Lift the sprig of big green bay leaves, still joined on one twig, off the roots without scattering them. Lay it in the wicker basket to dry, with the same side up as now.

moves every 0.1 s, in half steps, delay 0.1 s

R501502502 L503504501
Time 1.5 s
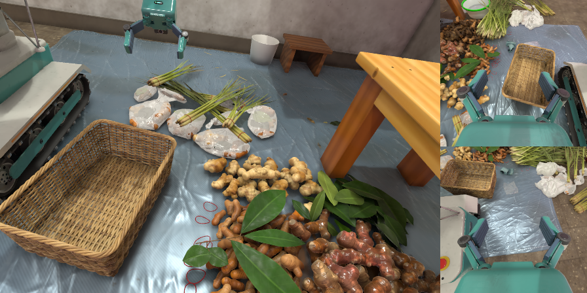C540 R335549285578562489491495401096e271446306 L473557385504551414400502497096e464462420

R503504501 L503508501
R503514501e480514503 L503516501e497480503
R503526501e480526503 L503528501e497490503
R502536499e480536503 L503538501e497502503
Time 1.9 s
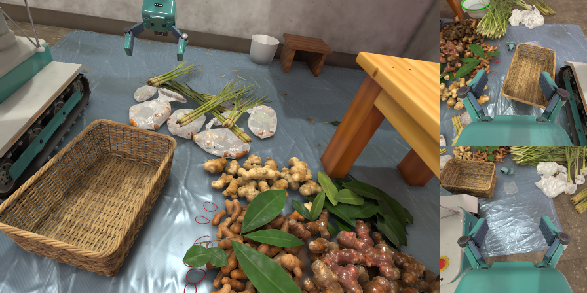C540 R335551286578562489491495401096e271448306 L473559385504551414400502497096e464463420

R502542499e480544503 L503546503e497510503
R501550502e480550503 L503552503e498516505
R501548502e480550503 L503550503e497514503
R503546501e482546503 L503548501e497512503
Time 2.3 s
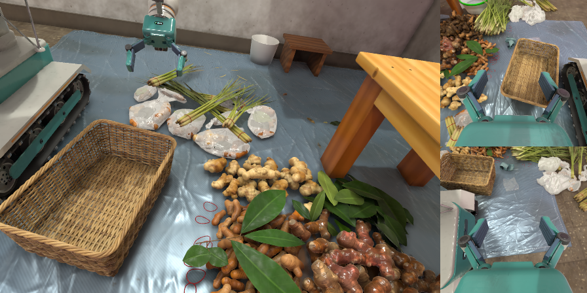C540 R335561286578562489491495401096e270457306 L473569385504551414400502497096e464473420

R503540501e482542503 L503544501e497506503
R500538500e482538503 L503540501e497504503
R500534500e482534505 L503536503e497498503
R503536501e482538505 L503540501e497502503
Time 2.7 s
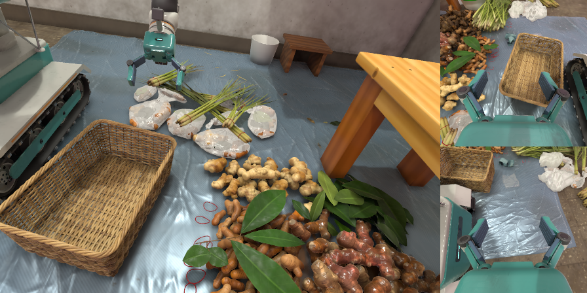C540 R335570285578562489491495401096e270466306 L473578385504551414400502497096e464482420

R503540501e484542504 L503544501e497508503
R501544502e484544502 L503544501e496510501
R501540502e484542502 L503542501e497506503
R502534499e484534504 L503536501e497500503
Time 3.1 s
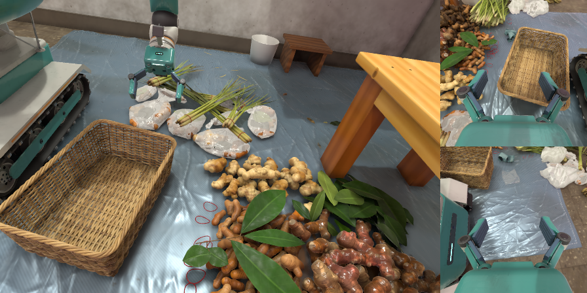C540 R335578286578562489491495401096e270474306 L473586385504551414400502497096e464490420

R502538499e484540504 L503540503e497504503
R501544502e484544504 L503546503e497510503
R501546502e484546504 L503548501e497512503
R500542500e484544504 L501546502e499510503
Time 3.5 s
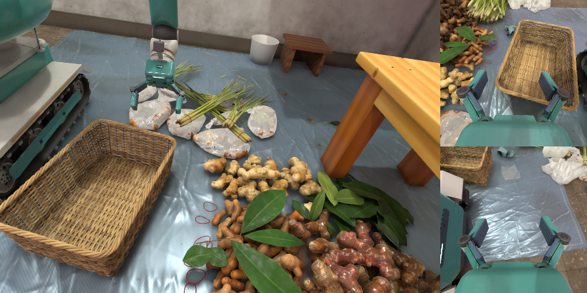C540 R335587286578562489491495401096e270483306 L474595385504551414400502497096e464499420

R502542499e486544503 L501546502e499510503
R503538501e486540503 L503540501e498504501
R501530502e487532505 L503532501e498496501
R500518500 L503520501
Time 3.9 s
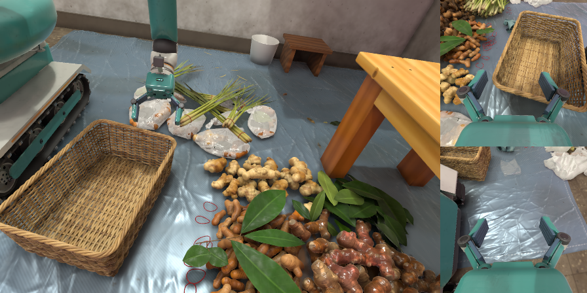C540 R335595286578562489491495401096e270492306 L474603385504551414400502497096e464508420

hold
hold
hold
hold
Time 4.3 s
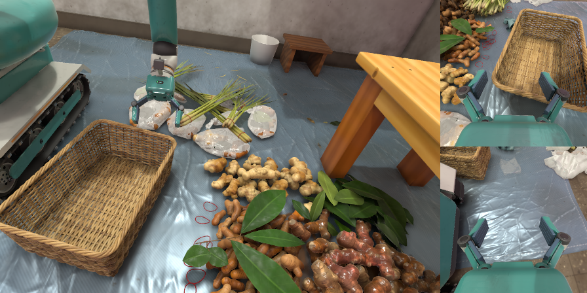C540 R335597285578562489491495401096e270494306 L474604385504551414400502497096e464509420

L515500479506502504494
L526496456512502508489
L529494452518496514500
L526498462523488521486
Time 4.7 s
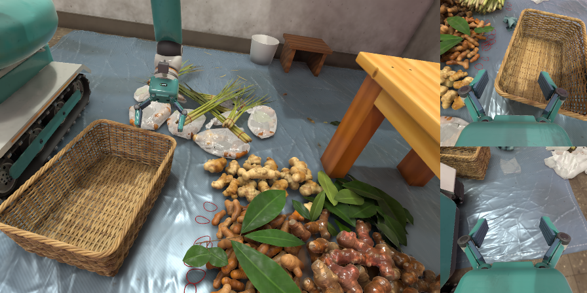C540 R335597285578562489491495401096e270494306 L477603379501557418400498498090e466506416

L524498467525486520500
L522500468526484518494
L522502468526480518500
L522504468525478516493
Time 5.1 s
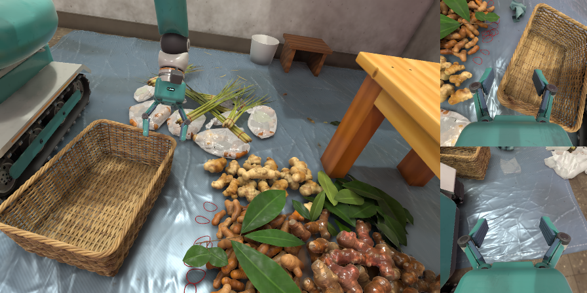C540 R335597285578562489491495401096e270494306 L482602371500572430402485484074e467497405

L525502469525478514500
L525502469524478512494
L526504467523476510500
L525506465523474508494
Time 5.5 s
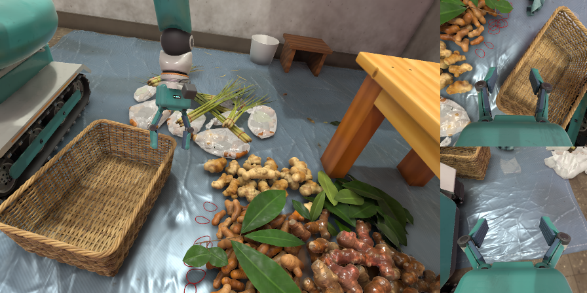C540 R335597285578562489491495401096e270494306 L486602364503584446409480464063e467490394

L526506467522472507500
L528506468520472507494
L532506466519470504500
L531506464520468501494
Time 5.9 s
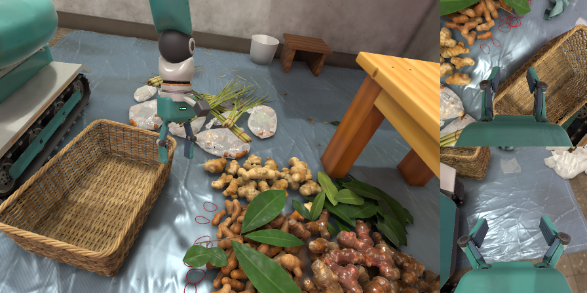C540 R335597285578562489491495401096e270494306 L491603356509592461420483442052e467486384

L529506465517468500500
L531506464516468498494
L534508465516468496500
L536508465513468495494
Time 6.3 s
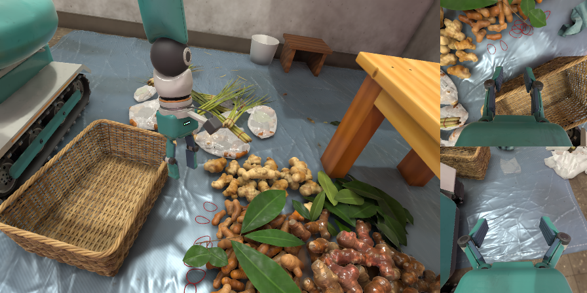C540 R335597285578562489491495401096e270494306 L495604349518596477437493423041e465486374

L534508465510468494500
L534508465510468492494
L532510466511466489500
L531510464508466488494
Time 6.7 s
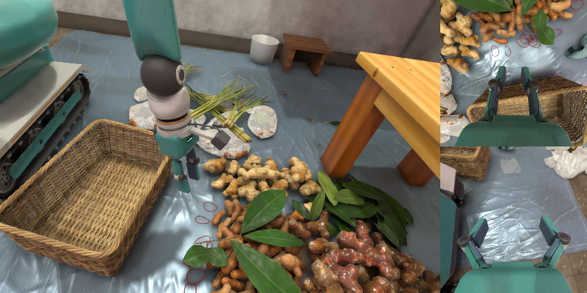C540 R335597285578562489491495401096e270494306 L499607342527596491458503409030e464489365

L528512466508468486500
L525512469507468484494
L523514470505468485500
L521514472503468486493
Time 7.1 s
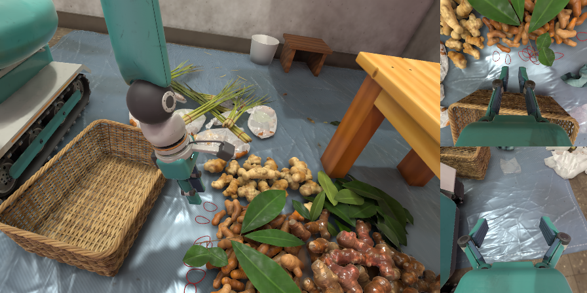C540 R335597285578562489491495401096e270494306 L504609336537593505483512402019e462494356

L520516473502468484500
L520516473501470480500
L521518471501470480500
L523520465498472479500
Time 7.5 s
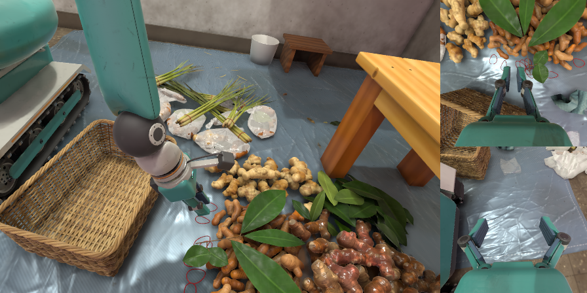C540 R335597285578562489491495401096e270494306 L508612330547587516509513401012e460502348

L523524461495476481500
L523524461494484483500
L516518475496492491500
L509510490
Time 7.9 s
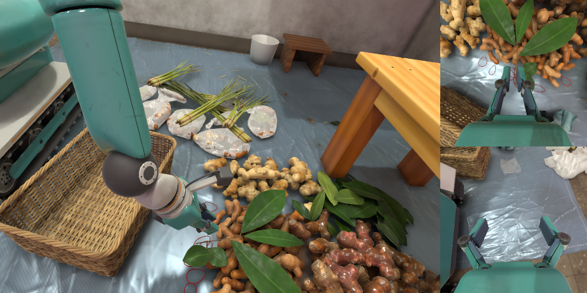C540 R335597285578562489491495401096e270494306 L512616322555581521526507404012e457513341

hold
L501504497500500500500
L502504499
hold
